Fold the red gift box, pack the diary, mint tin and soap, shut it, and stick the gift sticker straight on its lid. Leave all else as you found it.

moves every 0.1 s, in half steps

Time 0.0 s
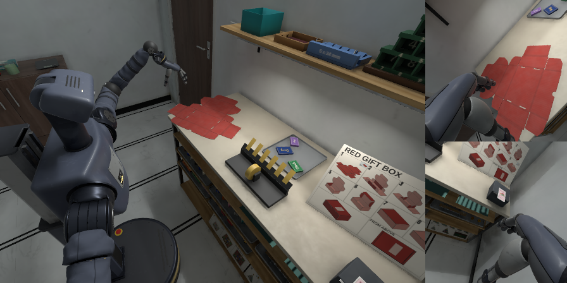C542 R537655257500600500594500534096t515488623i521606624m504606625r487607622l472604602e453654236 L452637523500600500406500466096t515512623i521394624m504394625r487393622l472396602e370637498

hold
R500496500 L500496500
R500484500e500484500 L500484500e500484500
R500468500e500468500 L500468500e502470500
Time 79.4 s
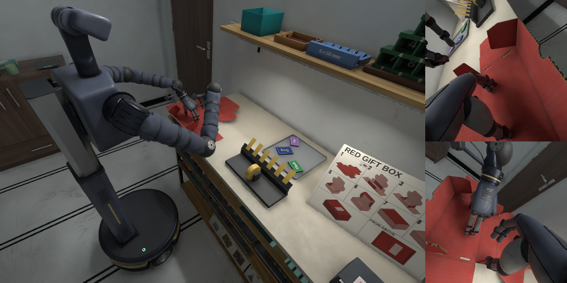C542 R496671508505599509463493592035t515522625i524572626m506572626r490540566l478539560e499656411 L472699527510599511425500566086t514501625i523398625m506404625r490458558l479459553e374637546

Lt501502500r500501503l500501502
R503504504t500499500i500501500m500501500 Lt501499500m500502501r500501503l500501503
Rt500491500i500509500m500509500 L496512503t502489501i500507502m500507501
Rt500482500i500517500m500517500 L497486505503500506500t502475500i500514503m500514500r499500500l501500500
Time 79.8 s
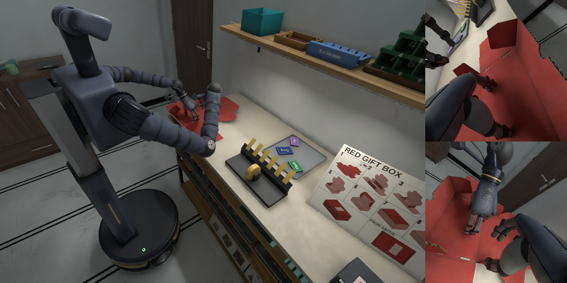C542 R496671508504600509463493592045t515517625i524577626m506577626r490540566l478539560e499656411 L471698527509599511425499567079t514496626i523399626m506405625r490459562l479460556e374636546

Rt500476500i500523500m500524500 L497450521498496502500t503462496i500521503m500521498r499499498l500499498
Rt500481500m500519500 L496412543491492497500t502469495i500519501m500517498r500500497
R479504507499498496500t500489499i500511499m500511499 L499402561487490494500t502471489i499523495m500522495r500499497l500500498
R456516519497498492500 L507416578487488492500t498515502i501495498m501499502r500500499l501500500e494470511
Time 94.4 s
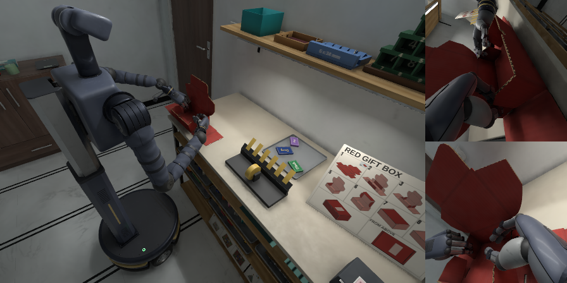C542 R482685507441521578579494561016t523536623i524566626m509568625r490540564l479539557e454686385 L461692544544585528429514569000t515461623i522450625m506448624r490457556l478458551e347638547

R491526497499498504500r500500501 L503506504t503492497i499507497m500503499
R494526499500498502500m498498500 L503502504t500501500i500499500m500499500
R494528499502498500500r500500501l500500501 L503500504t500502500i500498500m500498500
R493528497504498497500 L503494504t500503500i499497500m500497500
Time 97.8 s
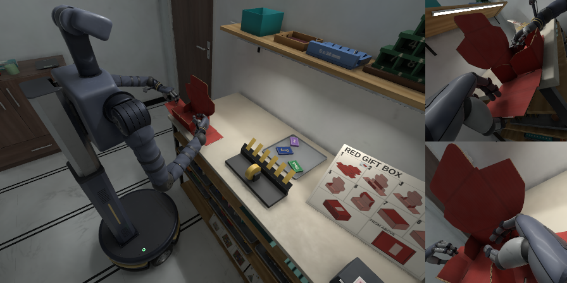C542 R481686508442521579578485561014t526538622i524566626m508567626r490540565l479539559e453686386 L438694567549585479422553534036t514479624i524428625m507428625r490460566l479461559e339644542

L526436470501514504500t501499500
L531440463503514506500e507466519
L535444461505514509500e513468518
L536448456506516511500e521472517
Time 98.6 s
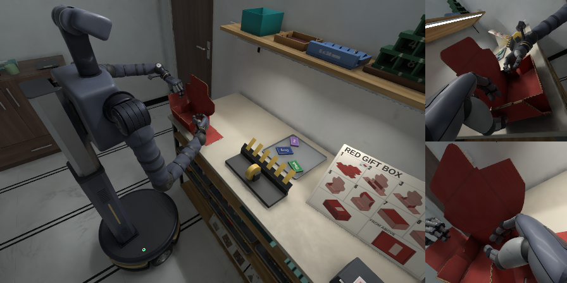C542 R481686508442521579578485561014t526538622i524566626m508567626r490540565l479539559e453686386 L451672549532592476427540555036t515479624i524428625m507428625r490460566l479461559e347633549

L546482441508514513500
L548490440510512511500t501498500
L548498440509510509500e550486507
L550508440507506509500
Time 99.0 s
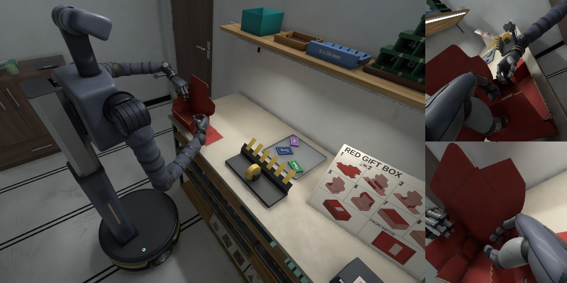C542 R481686508442521579578485561015t525537623i524566626m509568626r490540565l479539559e453686386 L460670536522595480429530564038t516481625i524428625m507428625r490460566l479461559e357631550

L546514445507502509500t500495500
L531512465505500505500
Rt499499500 Lt500493500
L504506501
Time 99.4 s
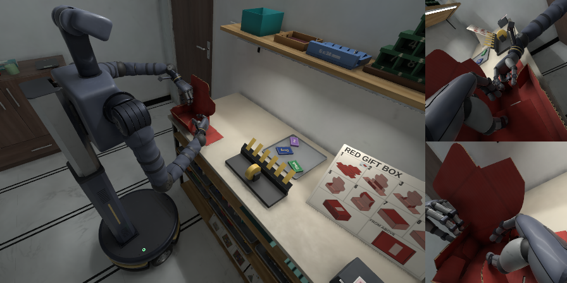C542 R481687507442522579577484561024t516529624i524566626m510570626r490540565l479539559e452686385 L466672528518597484429524566038t515480625i524428625m507428625r490460566l479461559e364630550

Lt501494499
hold
Rt500502500i500499500m497495499r500500499l500500499 Lt500495499
Rt500503500m497494499r500500498l500501498
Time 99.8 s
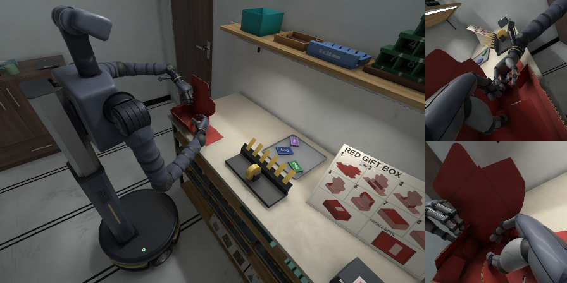C542 R481687507442522579577483561024t516529624i524566626m510570626r490540565l479539559e452686385 L466672529518597484429524566035t515477625i524428625m507428625r490460566l479461559e364630550

Rr500500497
Rt499500500m497495499l501501498 Lt500497499
Lt500498499
R498520498495500509500t499498500m497496499 L497502509t500502499i500497500m500497500
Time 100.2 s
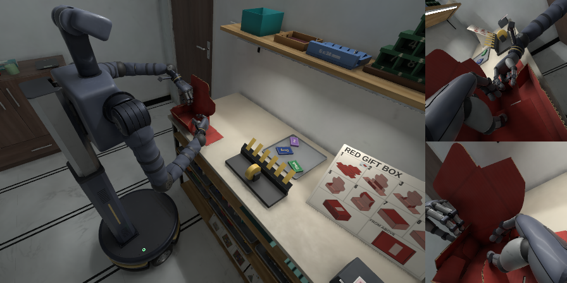C542 R481687507442522579577483561020t515532624i524565625m509569625r490540562l479540556e452686385 L466672529518597484429524566034t515477624i524428625m507428625r490460566l479461559e364630550

R498518498492500513500t500498500i500501500r500500501l500499501 L476494532495498495500t500503500
R498514500487500520500t500498500m497497500 L454488557490496489500t500504500
R498512500482498527500r500500502 L440496576488490488500t500504501
R498512500480498531500l500500501 L439508580488486488500e430506494
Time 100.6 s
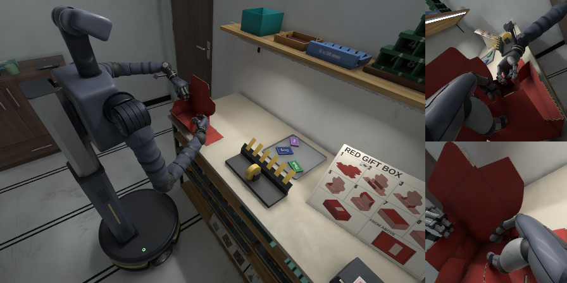C542 R481686507441522578578491561023t515530624i524566625m510569625r490540563l479539557e454685385 L459670536523595480429531563039t515479624i524425625m507425625r490460566l479461559e354631550

R498512500478500532500 L443524577490484489500e436506491
R500512500476500532500 L447532577493486491500e450510489
R500514502476500532500 L448534574495490495500e464510491
R500516502478500530500 L446522573498494498500e473502494
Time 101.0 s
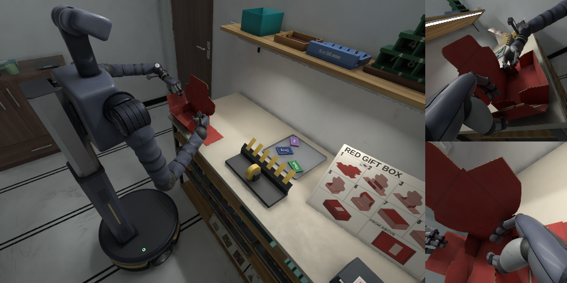C542 R481683508438522575578514561022t515529624i524566626m510567625r490540564l478539558e455685387 L445675554533591477425540552042t515482625i524425625m507425625r490460566l479461559e343633548

R500520500485500522500 L439492564500502500500e476488500
Rt500498501m498499500r500500502l500500502 L431472555500508500500e474478502
Ri500501500m497500500 L433484554500510500500
L443508551498508502500
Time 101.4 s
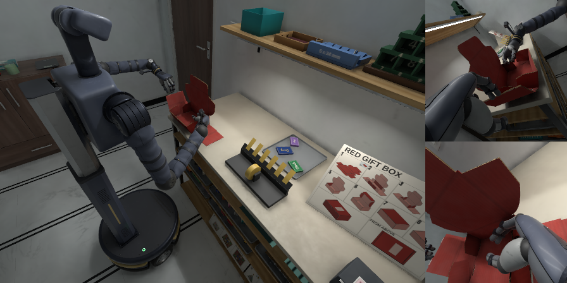C542 R482683508437522574578520560024t515528624i524566625m510566625r490540565l478539559e456685388 L431672567534591476427541555042t515482625i524425625m507425625r490460566l479461559e338630548

L470514533
Rm496499501
R498524498m495499501 L504502501
Rm495499500r499500501
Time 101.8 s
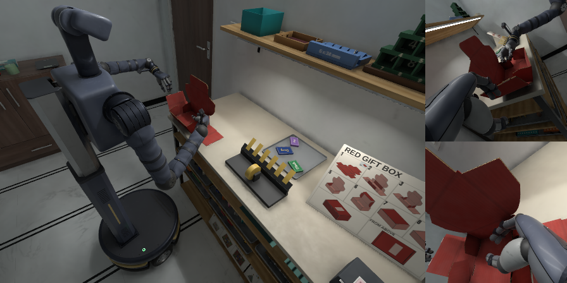C542 R482683508437522574578520560024t515527625i524566625m510567626r490540566l478539560e456685388 L427674571533591475428541556042t515482625i524425625m507425625r490460566l479461559e338630548

Rm495499500
Rm495499499
Rm494499500 L503504504
L503506504
Rm494500500
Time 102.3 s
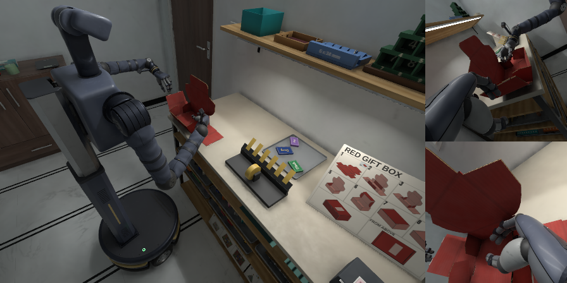C542 R482682508437522574578520560024t515527625i524567625m508566625r490540566l478539560e456685388 L426674571532591475428541556042t515482625i524425625m507425625r490460566l479461559e338631548

Rm494500499
Rm494500499 L505502503
Rt500499500m494500500r501500500
Rt498484500m494500500
Rt496472500
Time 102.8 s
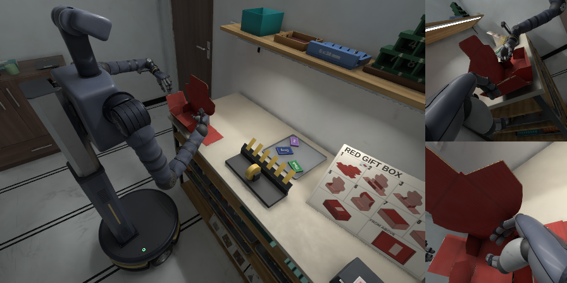C542 R482682508437522574578519560027t514524625i524567625m506566625r490540566l478539560e456685388 L427674571532591475428541556042t515482625i524425625m507425625r490460566l479461559e339631548

Rt495472500
Rt496474497
Rt497477494
Rt497476490
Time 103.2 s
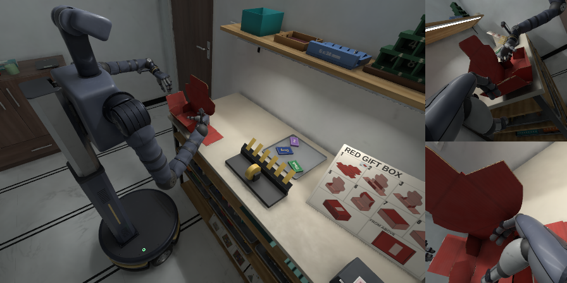C542 R482682508437522574577519560062t509489623i524567625m505565625r491540566l478539560e456685388 L427674571532591475428541556042t515482625i524425625m507425625r490460566l479461559e339631548

Rt498481491
hold
hold
R495536495503500504500
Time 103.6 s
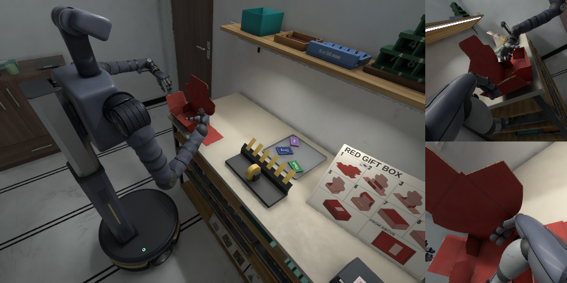C542 R482682508437522574577519560078t507473615i524567625m505565625r491540566l478539560e457685388 L427674571532591475428541556042t515482625i524425625m507425625r490460566l479461559e339631548

R495540495511500492500
R495542495513500490500
R495540495511500492500
R497538496506500499500
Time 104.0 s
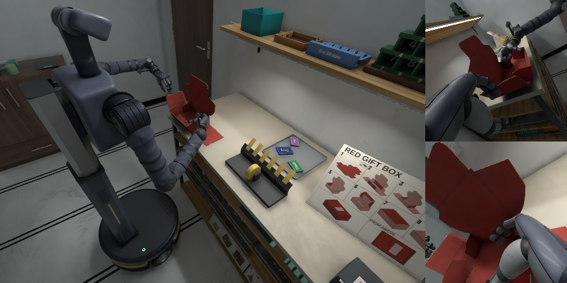C542 R481684508439523576578500562079t508473615i524567625m504567625r491540566l478539560e456685385 L426674571532591475428541556042t515482625i524425625m507425625r490460566l479461559e339631548

R499536496503500504500t499496497
hold
Rt496497497
R500532498498502510500
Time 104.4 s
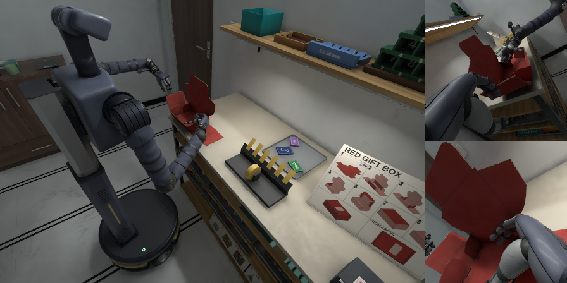C542 R481684508440523577578495562083t507469613i524567625m504567625r491540566l478539560e456685385 L426674571532591475428541556042t515482625i524425625m507425625r490460566l479461559e339631548

R500532498t497501500
Rt497503502
Rt509523512i500496500m500498500
R500532498496500511500t510529511m502496500
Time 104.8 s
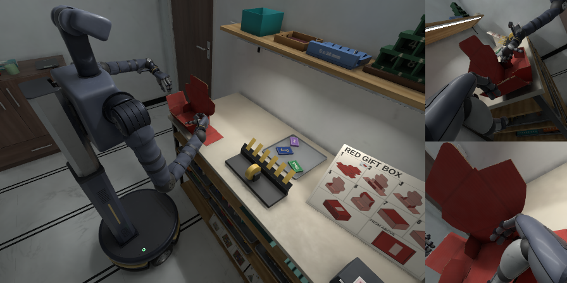C542 R481684508441523577578494562080t505472615i524566625m504567625r491540566l478539560e456685385 L426674571532591475428541556042t515482625i524425625m507425625r490460566l479461559e339631548

R500532498498500510500
R500526498499500508500t503515502
R498524498501500506500t501513500m498496500
R496524499501500506500t500513500
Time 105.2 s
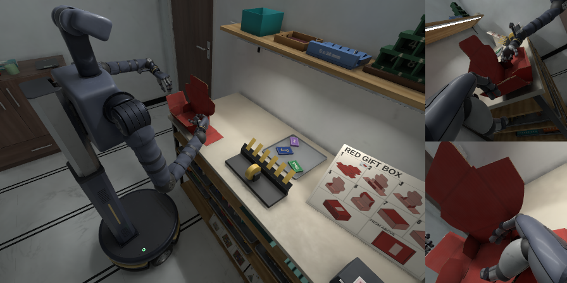C542 R481686508441523578578493562049t515501624i524563625m509566625r491540566l478539560e455685384 L427674571532591475428541556042t515482625i524425625m507425625r490460566l479461559e339631548

R498524498501500506500t500513500
R498524498501498504500t500514500
R498524498501498504500t500514500
R498524498501500504500t500513500
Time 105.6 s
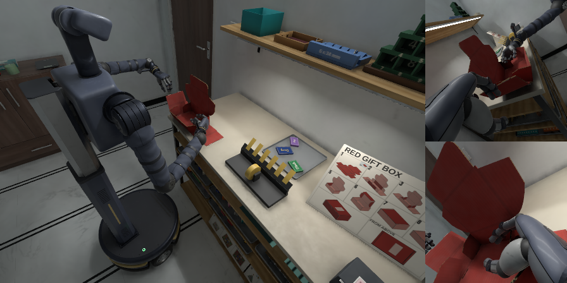C542 R481686507441522578578488562030t515520624i524563625m509566626r491540566l478539560e455685384 L427674571532591475428541556042t515482625i524425625m507425625r490460566l479461559e339631548

R496524499501500504500t500506500i500499500m497497499
R496522499501500504500t501512497i499493498m497490497r499500498l501500499
Rt502524491i498487495m496483493r499500497l501500497
Rt503531487i498484493m496480491
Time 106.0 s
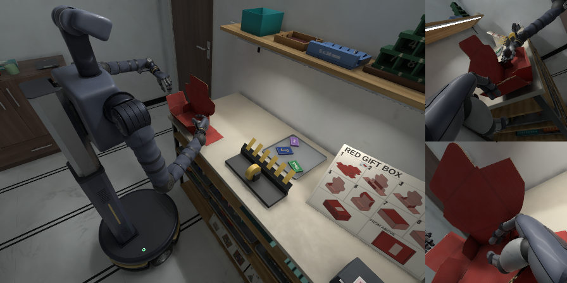C542 R481686508443522579578485561008t516536621i523556623m508562624r490540565l479540559e454686384 L427674571532591475428541556042t515482625i524425625m507425625r490460566l479461559e339631548

Rt502521491i499490496m497485494r500500497l501500497
Rt501509496i499495498m498492497r500500497
R495524497t501503499i499497499m499496500l500500498
R495522497496500511500t501501500i499498499m499497500r500500498l500500498 L497500496
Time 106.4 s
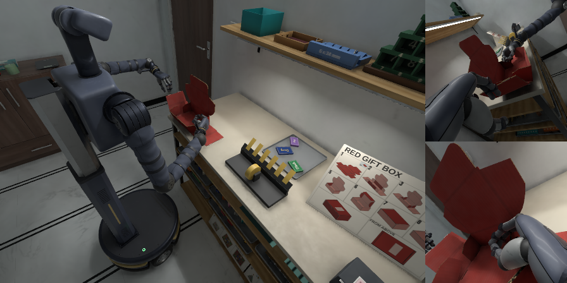C542 R481686508442522579578485561000t516546618i523554623m507555621r490540561l479540555e454685384 L427674571532591475428541556042t515482625i524425625m507425625r490460566l479461559e339631548

R496520499490500516500t500496502i500502500m499500501r500501500l501500500 L475498465500496500500
R496516499483500523500t499487505i500509502m499506502r500500502l500500502 L453494430500494500500
R495512497478498532500t499481506i501513503m499511503l500499504e516496496 L456494405502492502500e397460471
R495510497475498536500t499484504i501511502m498510502r500500502 L476498394503490504500
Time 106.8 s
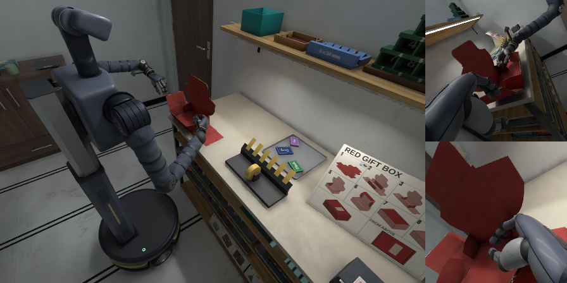C542 R481685507440522577579497562014t515534623i523562625m509564624r490540562l479539557e457685384 L419673558533592478425540553042t515482625i524425625m507425625r490460566l479461559e323626544

R500510500475500536500m497507501r500500502l500500502 L497506387501488506500
R504510501475500534500r500500502l500500502 L511510385501488506500
R504514499480500529500i500501500m496503500r500500502 L522512388503490508500
R502518500487500522500m495502500r500500502 L535516392503490508500
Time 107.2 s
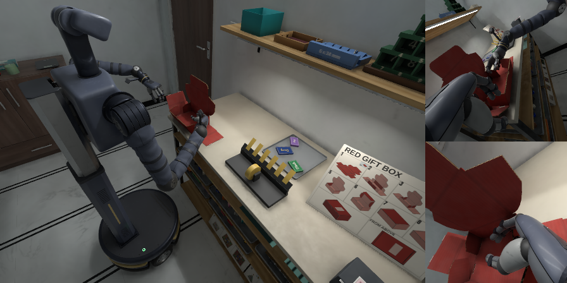C542 R480683507436521574577519561028t515526624i524568625m510569625r490540565l478539560e458685386 L420674534530594482419535548042t515482625i524425625m507425625r490460566l479461559e313620540

R502522498490500516500m495502501r500501502 L554520401503488510500
Rm494502501 L567526409503488510500
L576528414505490509500
Rm494501500 L575532420505490509500e586550524
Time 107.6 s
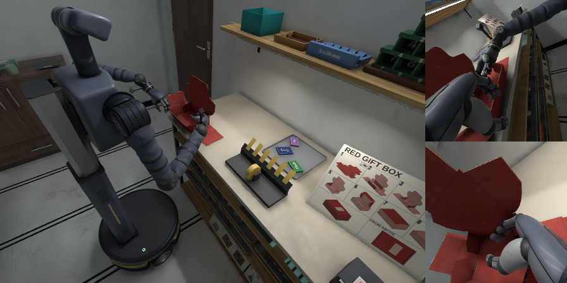C542 R480682507436522574577522560028t515525624i524568625m509569626r490540566l478539560e458685387 L432679513525596488414527542042t515482625i524425625m507425625r490460566l479461559e323627544

Rm494501500r499500501 L570542439503492506500
L559550461503494504500
Rm494501500 L536538483
Rm494501500 L516514496500498500500
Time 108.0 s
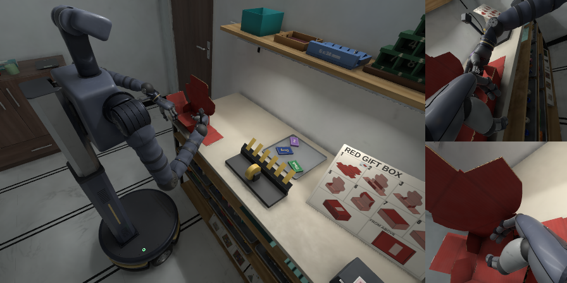C542 R481682507436522574577522560028t515525624i524568625m508568625r490540567l478539560e458685387 L443688503522597490411524539042t515482625i524425625m507425625r490460566l479461559e338638545

hold
Rm493501500r500500499
Rt499491500
Rt496475500
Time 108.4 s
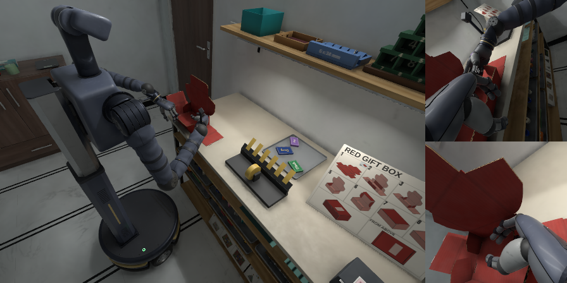C542 R481682508436522574577521560029t515524624i524568625m506568625r490540566l478539560e458685387 L443688503522597491411524539042t515482625i524425625m507425625r490460566l479461559e338638545

Rt496475501
Rt496475498
Rt497477495
Rt497478492
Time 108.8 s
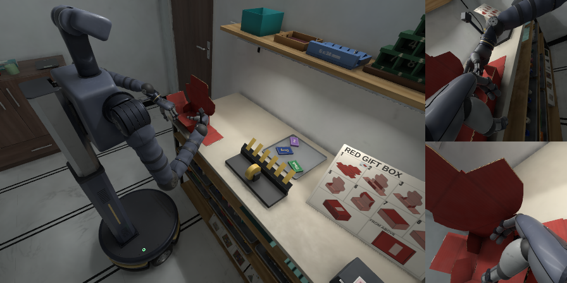C542 R481682508436522574577521560057t510496624i524568625m506568625r490540566l478539560e459685387 L443688503522597491411524539042t515482625i524425625m507425625r490460566l479461559e337638545

Rt498482493
Rt498486492
Rt499491495
hold
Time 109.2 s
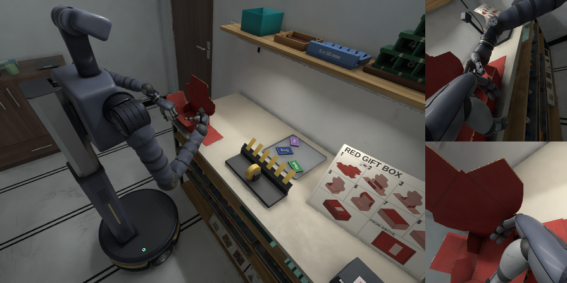C542 R481682508436522574577521561081t507472614i524568625m506568625r490540566l478539560e459685387 L443688503522597491411524539042t515482625i524425625m507425625r490460566l479461559e337638545

hold
Rl502499503
hold
Rl501499503
Rl501498503
hold
Rl501499503
Rl501499503
Rl501499503
Rl501499503
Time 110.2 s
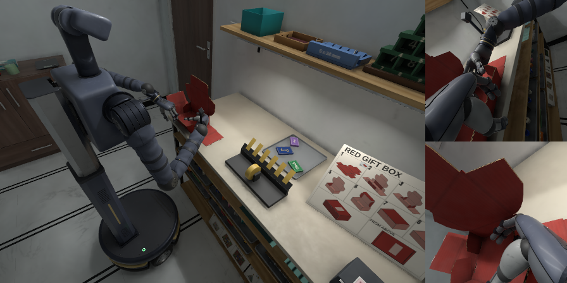C542 R481682508436522574577521561082t507471614i524568625m506568625r490540566l481535568e459685387 L443688503522597491411524539042t515482625i524425625m507425625r490460566l479461559e337638545

Rl501499503
Rl501499503
Rl501499503
Rl501499503 L505504503
R500532498492500511500l501500504 L512504510
R500532498489502508500l501500504 L521506517500502500500
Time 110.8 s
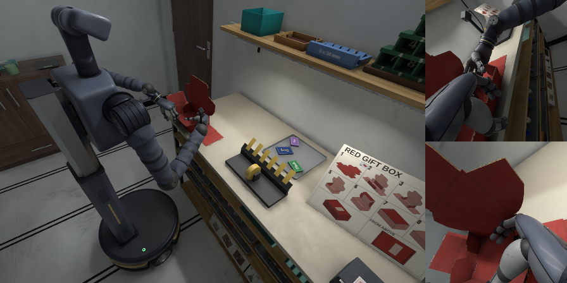C542 R481682508436524573577521560082t507471614i524568625m506568625r490540566l481533574e459685387 L444688504522597490411524539042t515482625i524425625m507425625r490460566l479461559e338638545

R500532498487502506500l501500504 L525504521
R500534498488502504500m495502500l501500503 L523504521
R499534496491500505500l501500503 L521506517
R499534496493500505500r500500501 L520504515
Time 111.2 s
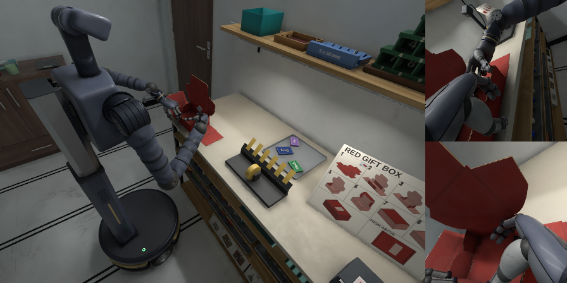C542 R480683508438530572578518560082t507471614i524568625m506568625r490540566l482533578e459684387 L448688508523597490412525540042t515482625i524425625m507425625r490460566l479461559e341638546

R499534496497502505500 L520502513m499499501
R499536496500502502500 L516502512
R499538496504502499500 L511502508
R501540496506500499500
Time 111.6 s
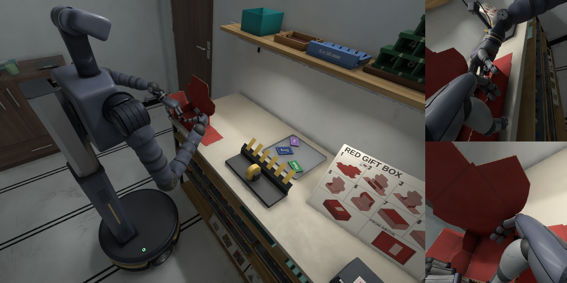C542 R480684508441531574580509560083t507471614i524568625m505569625r490540566l482533579e458685386 L450688509523597490412525540041t515482625i524425625m507427625r490460566l479461559e343638546

R501542496506500499500 Lm499497500
R501544496504502501500
Rt498499499 Lm499496500
R501540496496500511500t496499498
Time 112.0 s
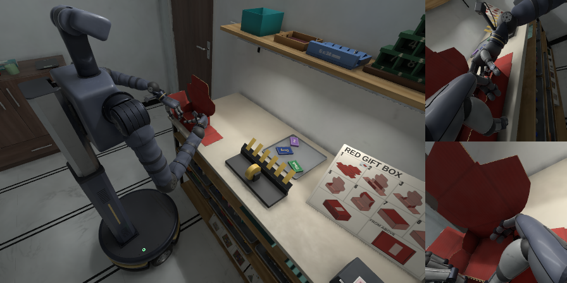C542 R480685508443531576580501560084t511470614i524568625m505570625r490540566l482533579e458684384 L450688509523597491412524540041t515482625i524425625m506426625r490460566l479461559e343638546

Rt493499498 Lm500496501
Rt489500497 Lm500496501
Rt490501499 L502502502t500502500i500498500m500494501
Rt490503500 L477498497498504500500m500493500
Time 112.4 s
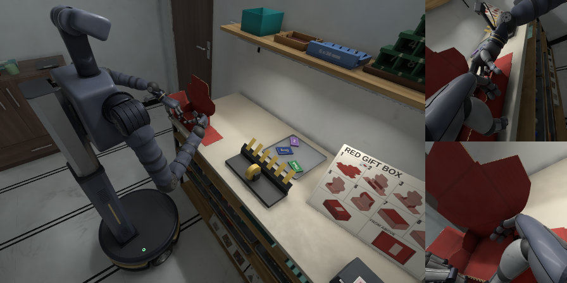C542 R480685508442531576580501560087t510467611i524568625m505570625r490540566l482533579e458684384 L449688509523597490412525540044t515482625i524424625m506422626r490460566l479461559e343638546

L449494499498508500500
L428486533498510498500m500501500
L420478573495508495500m500503500
L421474597495508493500
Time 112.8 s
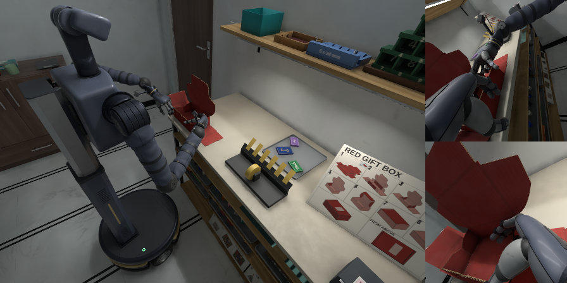C542 R480685508442531576580501560087t508468612i524568625m505570625r490540566l482533579e458684384 L433684518525596487415528545046t515484625i524423625m506421626r490460566l479461559e328630545

L428476604495510493500m500502500
L444484611493514491500
L457492620490516489500
L468496626490516487500
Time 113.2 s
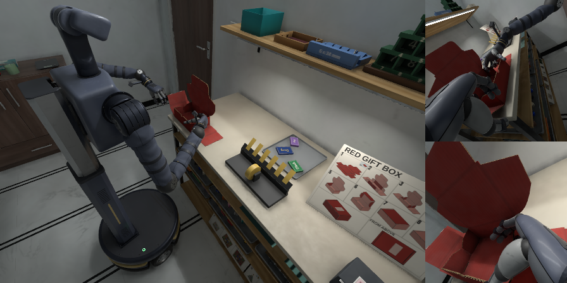C542 R480685508443531576580501560085t508469613i524568625m505570625r490540566l482533579e458684384 L420680541531593480422537551046t515484625i524423625m506423626r490460566l479461559e318625542

L480500626490516489500e539520515
L513504613493516491500
L547508598495514495500
L572512578496512499500
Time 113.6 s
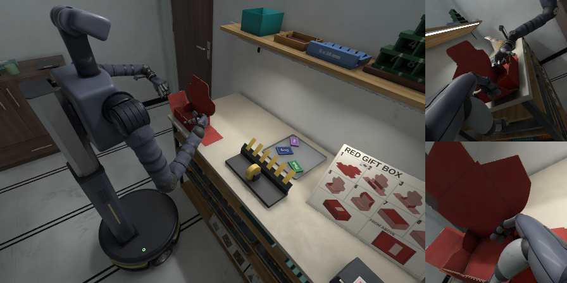C542 R480685508443531576580501560085t508469613i524568625m505570625r490540566l482533579e458684384 L424680563535589472431545557046t515484625i524423625m506423626r490460566l479461559e331631545

L582512561498510500500
L560508536500508502500
hold
hold
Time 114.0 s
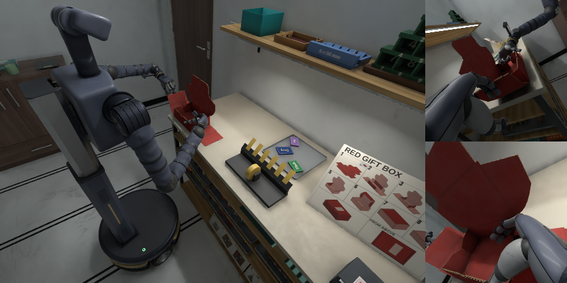C542 R480685508443531576580501560085t508469613i524568625m505570625r490540566l482533579e458684384 L432681569534589469434546560046t515484625i524423625m506423626r490460566l479461559e349635548

hold
hold
hold
L509504503
L510504502
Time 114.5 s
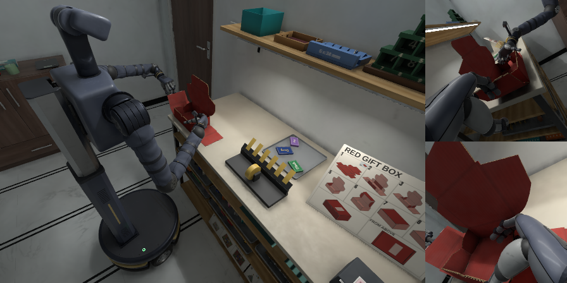C542 R480685508443531576580501560085t508469613i524568625m505570625r490540566l482533579e458684384 L433681569534589470434545560046t515484625i524423625m506423626r490460566l479461559e348635548

hold
hold
hold
R502538498494500513500 L524504482497506496500
R504538497492500515500 L541504464493512495500
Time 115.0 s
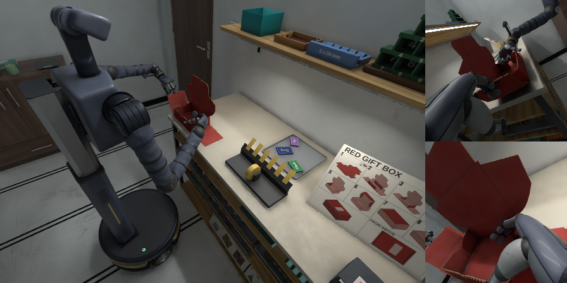C542 R480685508443532576580501560085t507469613i524568625m505570625r490540567l482533579e458684384 L434681567534589469435546560046t515484625i524423625m506423626r490460566l479461559e350636548

R504536497492500517500 L548496454491514493500e528508500
R504536497492500517500t506500501 L546486457489514492500e528504500
Rt509500502 L544478457488514490500
R502536498492500517500t508501502 L544478459491512491500
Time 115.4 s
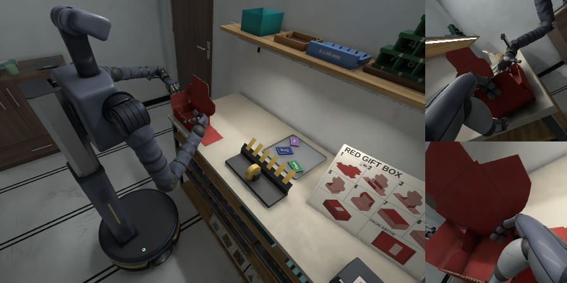C542 R480685508442532575580503560084t511470614i524568625m506570625r490540567l482533579e458684385 L443678557536584459445555563045t515484625i524423625m506423626r490460566l479461559e356638548

R501536496t506500500 L546484457493512495500
Rt507496497 L546494453495512497500
Rt503496497 L546508453498510498500
Rt495498499 L542522453
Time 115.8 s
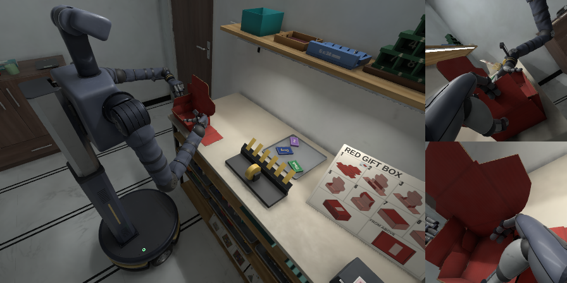C542 R480685508442532575580504560085t519469614i524568625m506570625r490540567l482533579e458684385 L450675548536581453452559565045t515484625i523423625m506423626r490460566l479461559e362640546

Rt491501500 L537536460500502502500e517512493
L530548469505500505500i500498501
L523552480514500512500
Rt495500500 L516550487520500515500m500498500
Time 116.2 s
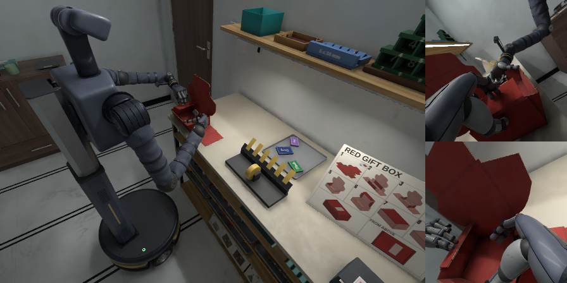C542 R480684508442532575580504560084t512470614i524568625m506570625r490540567l482533579e458684385 L457683540532584456451554568046t515484625i524422626m506424625r490460566l479461559e365642545

Rt495500499 L509534495516500512500i500501500m500498501
Rt494499499
Rt492496496 L504526501i500502499m500500502
Rt495496496
